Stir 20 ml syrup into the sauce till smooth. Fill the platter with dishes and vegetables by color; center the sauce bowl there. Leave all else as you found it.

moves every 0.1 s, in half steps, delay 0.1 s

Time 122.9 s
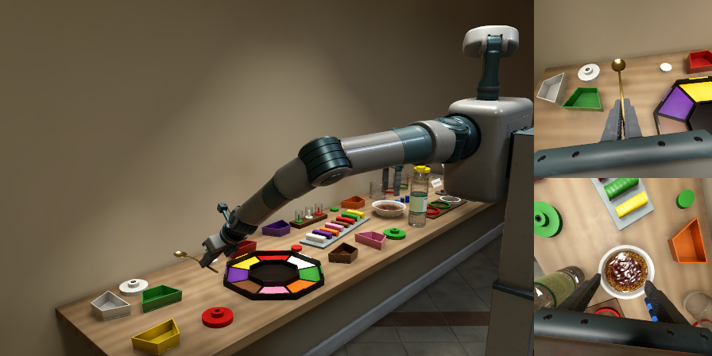C515 R646659788500600500475500597094e727600762 L447660602449571549569500572006e533559524

B505468499
B507457499
B508448498
B509442498
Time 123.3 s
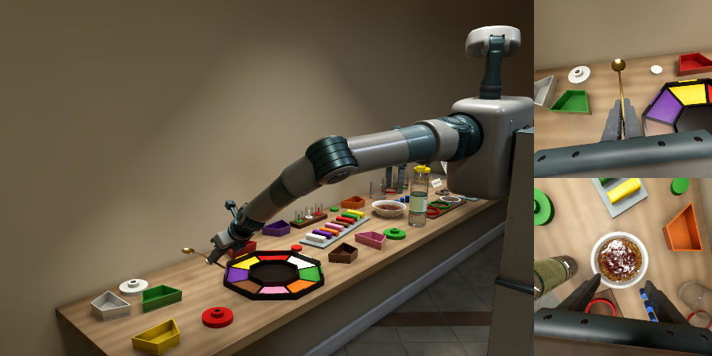C515 R655659800500600500476500597094e738600776 L456660614449571549569500572006e543559538

B509438498
B510435498
B510434498
B510436498
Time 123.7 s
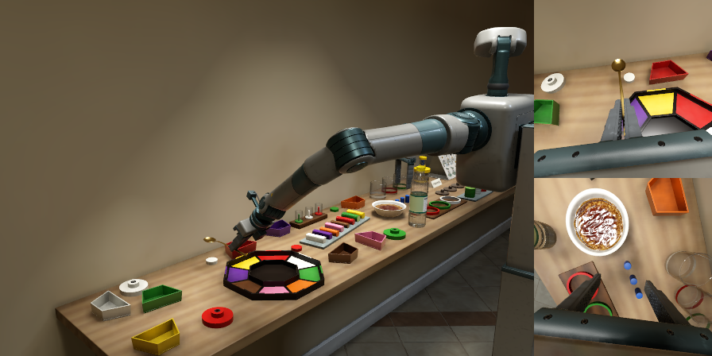C515 R673659823500600500476500597094e755600798 L473660638450571549570500572006e559559562

B509439498
B508445498
B507452498
B506462498
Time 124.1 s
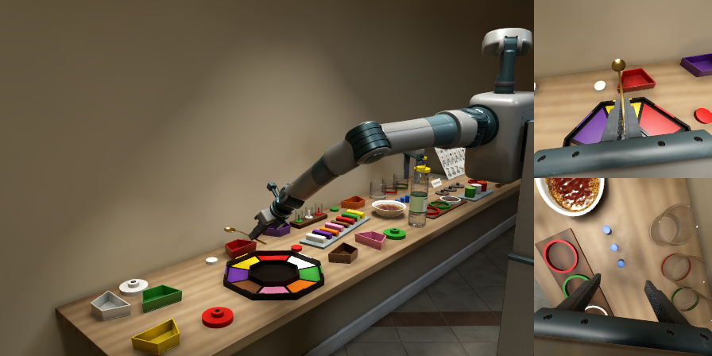C515 R689660844500600500477500597094e771600817 L488659660450571549570500571006e573559582

B504472499
B502484500
hold
hold
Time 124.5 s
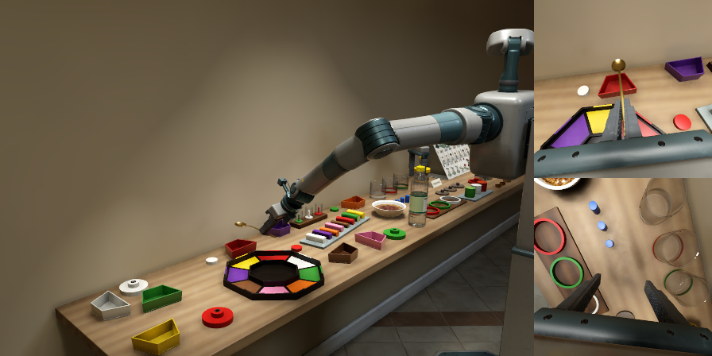C515 R696660852500600499477500597094e776600824 L495659669450571549570500571006e578559589

hold
hold
hold
L505494504
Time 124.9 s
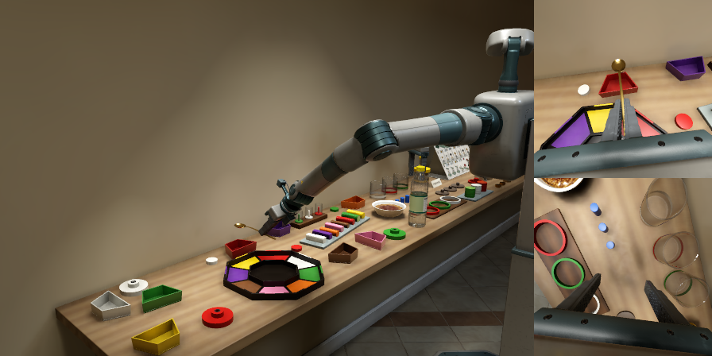C515 R695659851500600500477500597094e776600823 L494660668450571550570500571006e577559588

hold
hold
hold
L502474499e504496492
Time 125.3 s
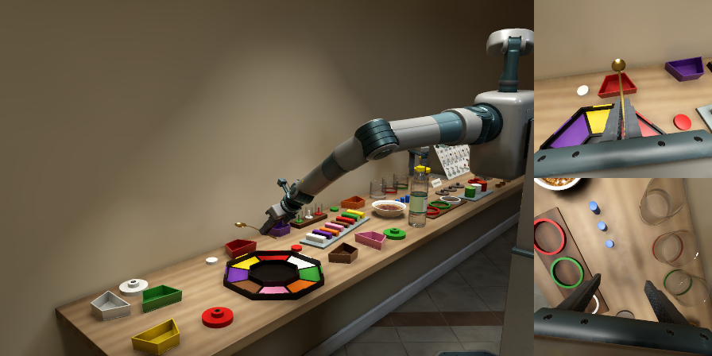C515 R696660852500600500477500597094e776600823 L494659669450571550570500571006e578559589

L503444500e516498475
L505400504e532502453
L514374509500502500500e538506447
L546376531494508495500e529502458
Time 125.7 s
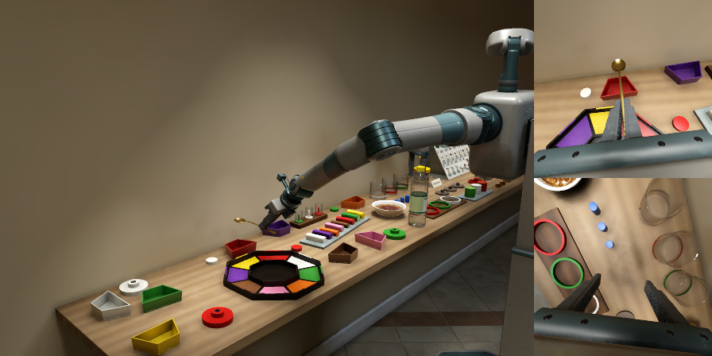C515 R696660851500600500477500597094e776601823 L494650669450571549570500571006e582560581

L580402557486516491500e512494483
Re494502499 L611442582479522488500e491488512
L629474598478524487500
L638494604476526485500
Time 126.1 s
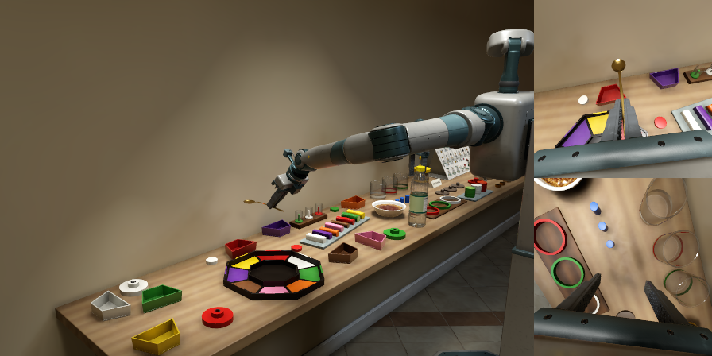C515 R696659851500600500477500597094e776601823 L507635678458577547576502565006e583559580

L640502603475526484500
L641502602475526484500
L642502599475526484500e447464600
L640502600475526484500e447456612
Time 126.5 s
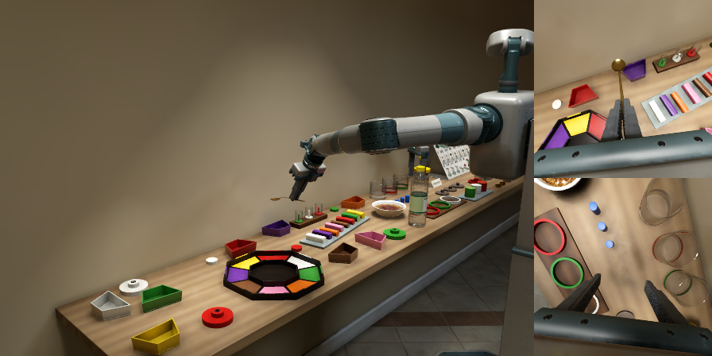C515 R696660851500600500477500597094e776601823 L530635696471587540585504553006e576554592

L640500600475526484500e448454627
L640500600474526485500e450456637
L639500598474526485500e457458652
L640502597475526486500e465458664
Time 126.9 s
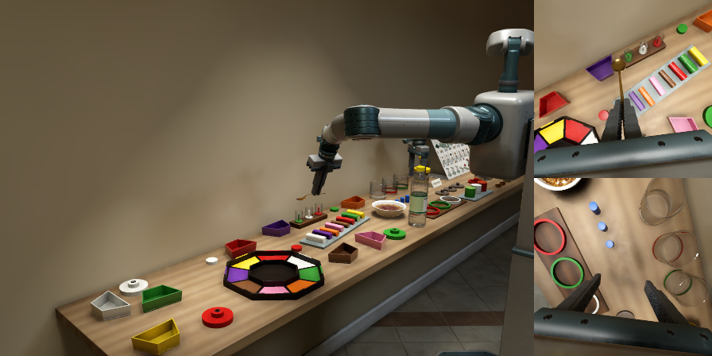C515 R696660852500600500477500597094e776600823 L553635713485594530592503539006e567547614

L638500597475526486500e476460671
L638498597474526492500e487462682
L635498596474526495500e501466694
L635498596470526497500
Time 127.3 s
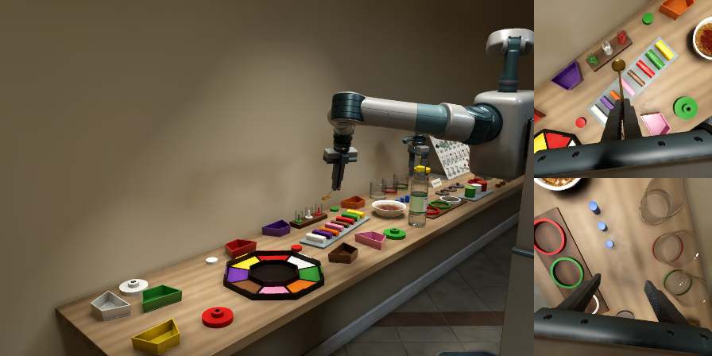C515 R696660852500600500477500597094e776601823 L576636729495599516597501524006e564540644

L634498595470526497500
L634498595472526499500e546484701
L634498595472526499500e562492699
L631498594472526499500e575502694
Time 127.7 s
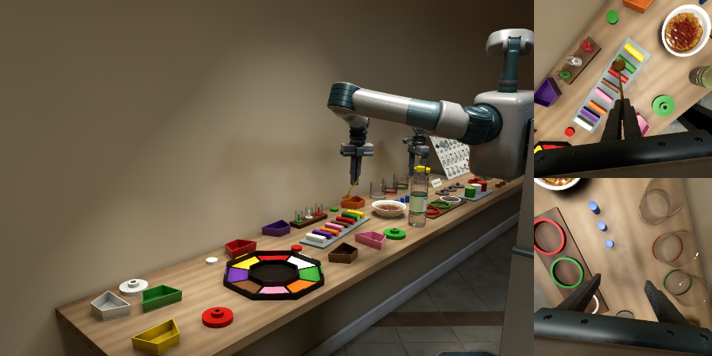C515 R696660852500600500477500597094e776601823 L598636746497600499600503509006e571536678

L632496596473526498500e590510687
L631496594473526498500e603518678
L631496594474526499500e614528669
L626496591474524499500e625530656
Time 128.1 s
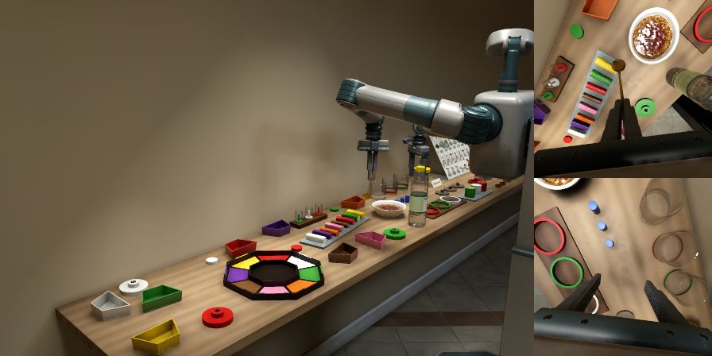C515 R696660852500600500477500597094e776601823 L620636763496598482600503493006e587538708

L618496584474522499500
L596496568480518500500
L572496549487514500500
L542496526494508499500
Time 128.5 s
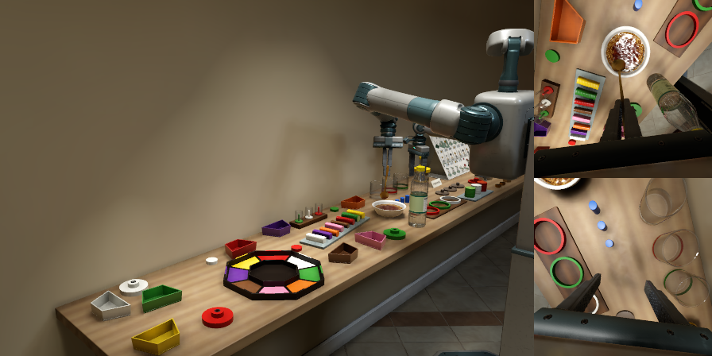C515 R696660852500600500477500597094e776601823 L639635777493595469598500480006e606543728

L519496508497504500500
L504498499
hold
hold
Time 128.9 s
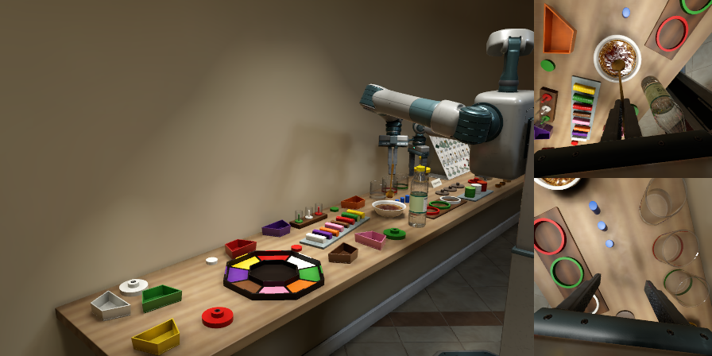C515 R696660852500600500477500597094e776601823 L643635779493594467598500478006e609544730

hold
hold
L499498496
L496500495
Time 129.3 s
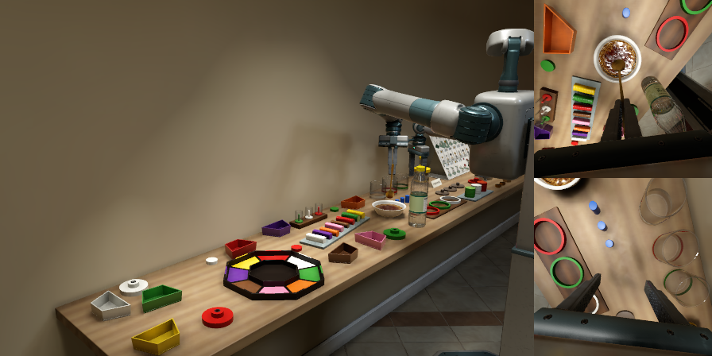C515 R696660852500600500477500597094e776601823 L643635779493594467598500478006e609544730

hold
hold
hold
hold
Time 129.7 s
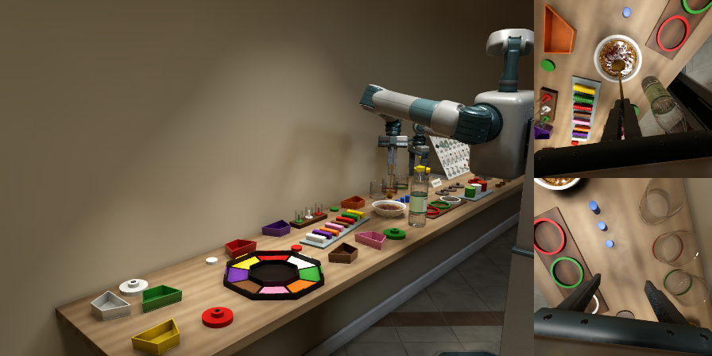C515 R696660852500600500477500597094e776601823 L643636779493594467598500478006e609544730

L500518493e506514508
L500538490e506522508
L501562494
L502570503
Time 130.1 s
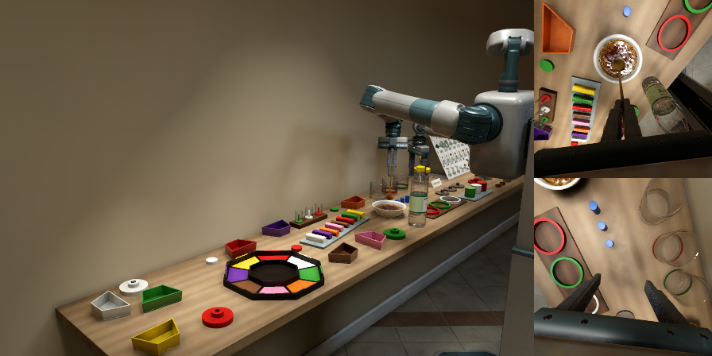C515 R696660852500600500477500597094e776601823 L643640779493594467598500478006e609547731

L505564516
L504548522
L484526509
L464512489e487506492
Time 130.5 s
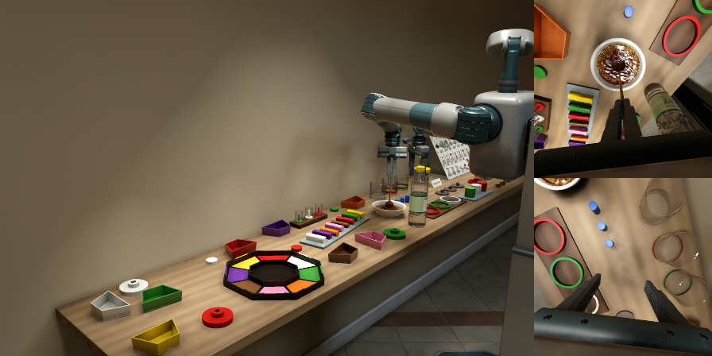C515 R696660852500600500477500597094e776601823 L643650781493594466598500478006e612555733

L459504466
L470500450
L495496444
L518496447
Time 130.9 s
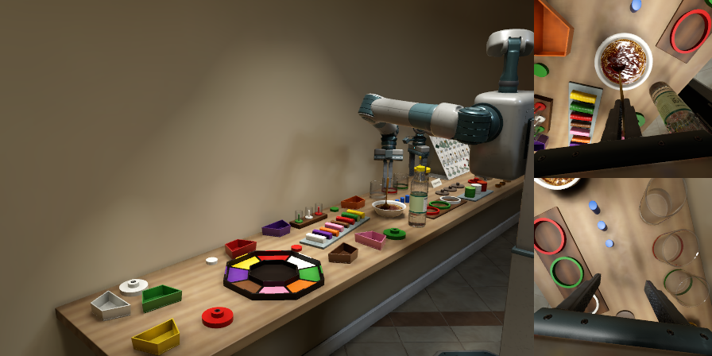C515 R696660852500600500477500597094e776601823 L638651777493594467597500478006e605552729

L541496464497500500500
L553498488
L551498514e540508530
L538498534
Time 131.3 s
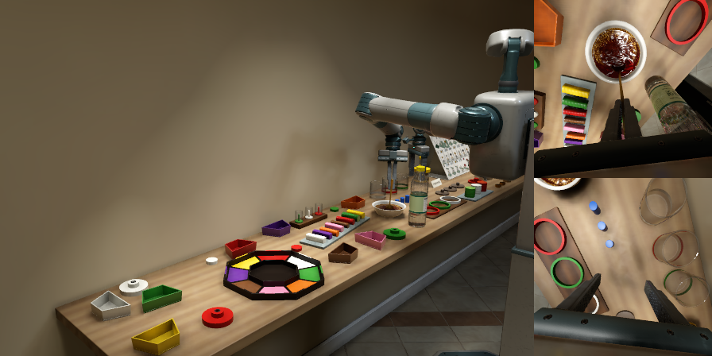C515 R696660852500600500477500597094e776601823 L644651772492594467598500478006e607552730

L514498549
L491498552
L463498538
L446498515504500499500
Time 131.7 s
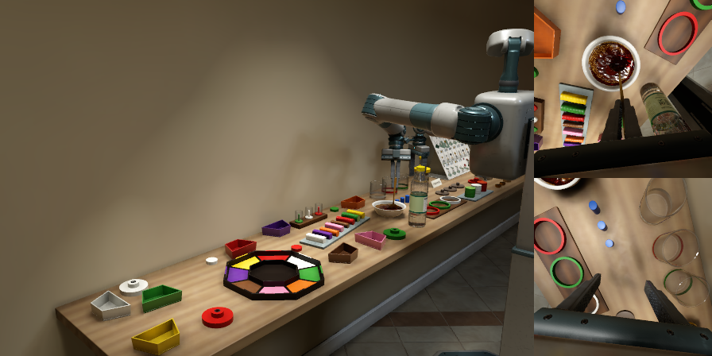C515 R696660852500600500477500597094e776601823 L646651780493594465598499478006e613555734

L446498485
L457498460e462490476
L481498444e468482477
L504498439500500503500
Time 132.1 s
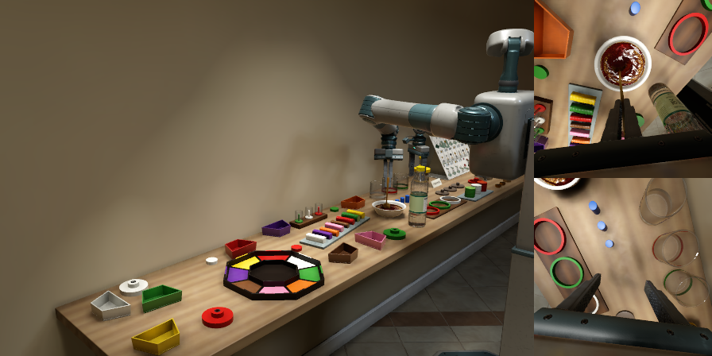C515 R696660852500600500477500597094e776600823 L638651778493594467598499478006e606553729

L530498447
L550496463496500501500
L561496492
L561498522
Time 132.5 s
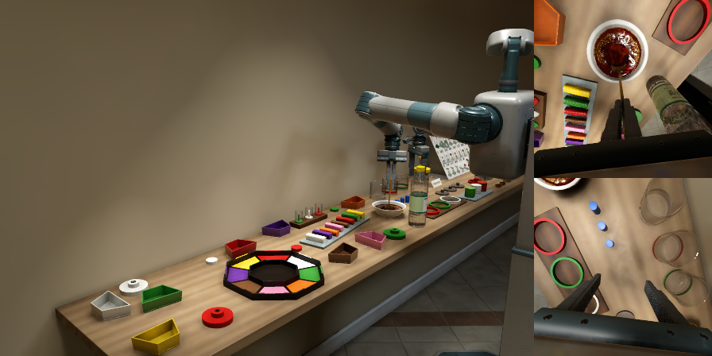C515 R696660852500600500477500597094e776601823 L643651771492594467598500478006e606551729

L546498555e560518540
Re494498502 L518498577
L470498577503500498500
L429498558504500499500
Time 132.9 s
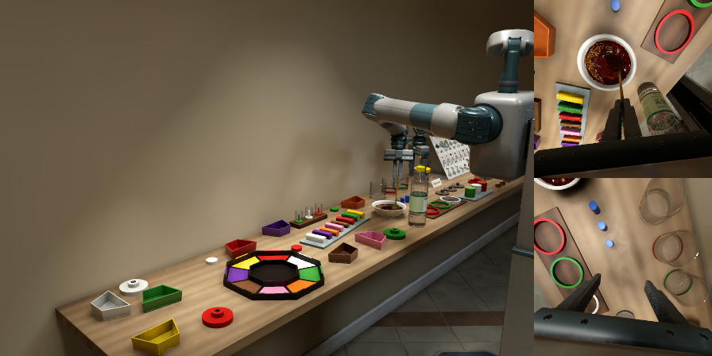C515 R696660852500600500477500597094e776601823 L649651778493593465598499478006e614554734

L408500507
L409500456e435492456
L442498416e425478446
L480496397e434474449
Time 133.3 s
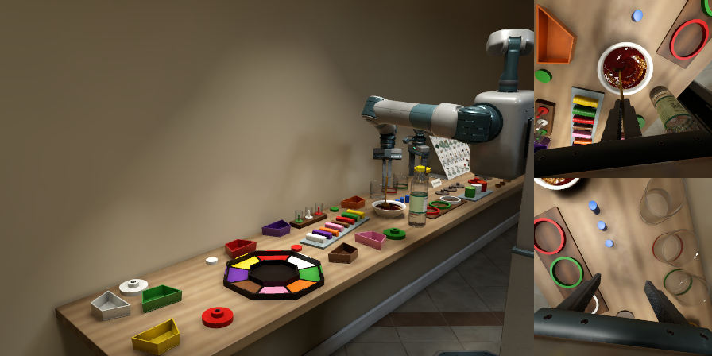C515 R696660852500600500477500597094e776600823 L635651781493594467597499478006e606554729

L532496406e466478471
L567496430
L590496473
L593494518
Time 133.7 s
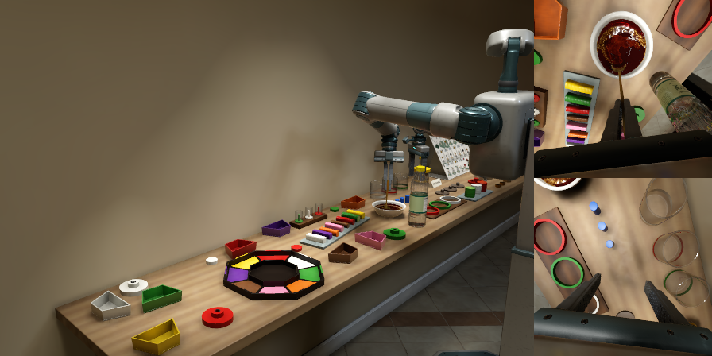C515 R696660851500600500477500597094e776601823 L640651767492594467597500478006e603550726

L573494560e575518556
L542494589
L490494600
L444494589
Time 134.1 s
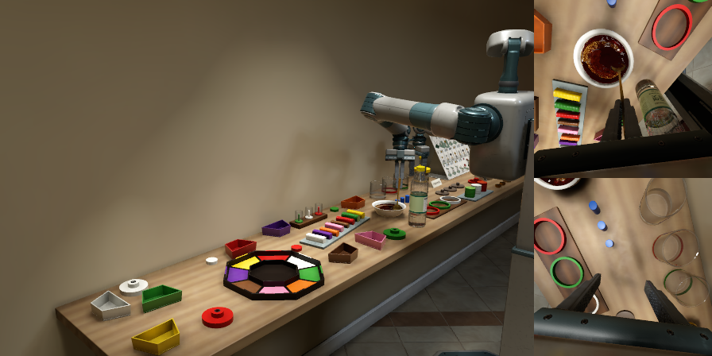C515 R696660852500600500477500597094e776601824 L651650777493594465598499478006e615554735

L404494542e492512496
L389494486
L410494430
L450494397
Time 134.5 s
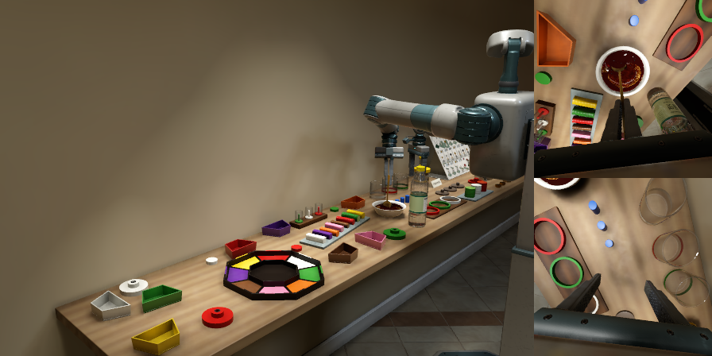C515 R696660852500600500477500597094e776601824 L636650784493594466598499478006e608554731

L504494389e442470453
L550496400e472476476
L588496441e514490512
L606498488e547506540
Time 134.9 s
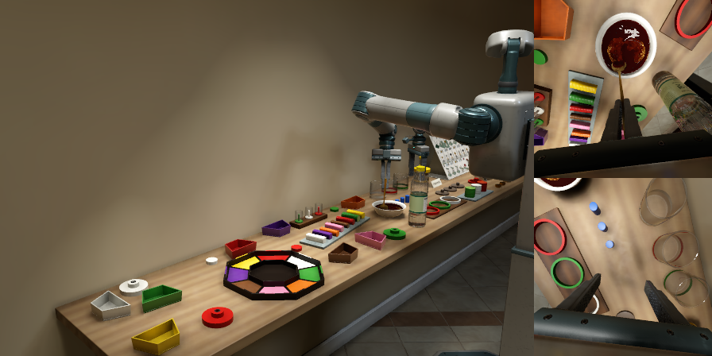C515 R696659852500600500477500597094e776600823 L637649767492594468597500478006e601549725

L595500544e574520559
L567498582
L519498606
L472498606
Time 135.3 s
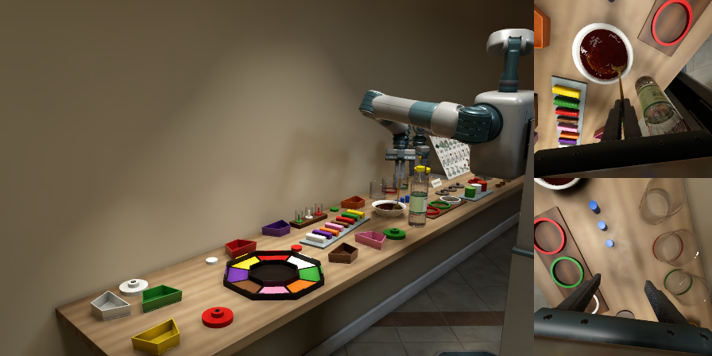C515 R696660852500600500477500597094e776600823 L651649775493594466598500478006e613553734

L422498569e516526511
L390498520e472506483
L392498459e432486456
L421498414e416478441
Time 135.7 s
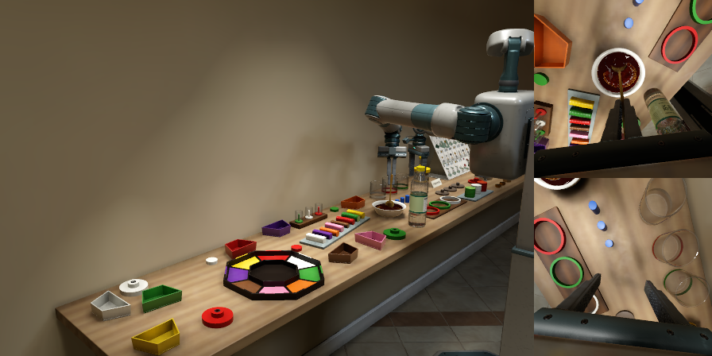C515 R696660852500600500477500597094e776600823 L639649785493594466598499478006e611554733

L472498389e424474442
L520496390e446478455
L569496418e490484490
L599496458
